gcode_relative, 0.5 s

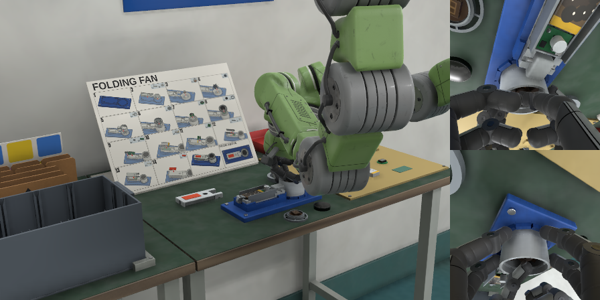R 447 -131 819, -15 47 -87, -95 -30 0, 29, tips 19 -21 146, 18 24 146, -18 34 146, -18 -36 147. L 441 -103 833, 16 -38 -91, 98 15 11, 0, tips 0 -3 145, 18 -11 108, -18 -11 108, -18 11 108. Base. Camera -369 913 1327, 68 -67 -31, -71 -70 -3

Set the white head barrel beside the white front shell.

T1 G91 G1 X-0.6 Y0.3 Z9.4 A0.0 B0.0 C0.0 S0.0
T1 M100 (thumb) 0.2 28.2 -19.9
T1 M100 (index) 0.0 -36.0 -29.4
T1 M100 (middle) 0.0 -41.7 -37.0
T1 M100 (ring) 0.0 42.0 -37.9
T2 G91 G1 X0.0 Y0.3 Z-5.2 A-0.3 B0.1 C0.0 S0.0
T2 M100 (thumb) 0.3 2.8 1.7
